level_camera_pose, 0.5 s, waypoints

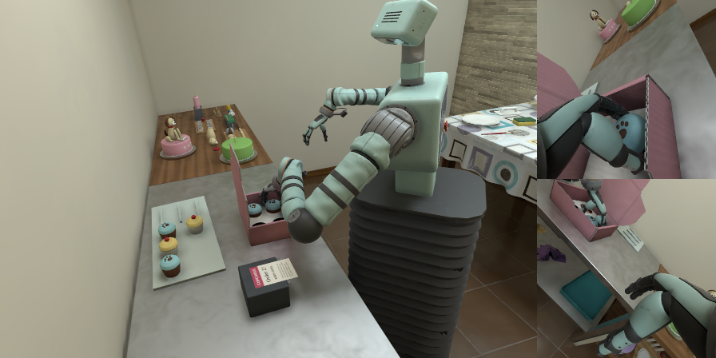R 162 561 1372, 0 100 -1, -96 0 -28, 76, tips 12 -5 105, 18 83 105, 4 83 105. L -40 673 1054, 0 100 0, 79 0 -61, 66, tips 13 0 105, 18 -78 106, 3 -78 106. Base. Camera 713, -4 47 88, 100 9 0
R541640593500600499404500472076t500500500i500500500m500500500 L490668513500600500579500439066t500500500i500500500m500500500 B500500500

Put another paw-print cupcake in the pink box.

L490662513500600500579500439066
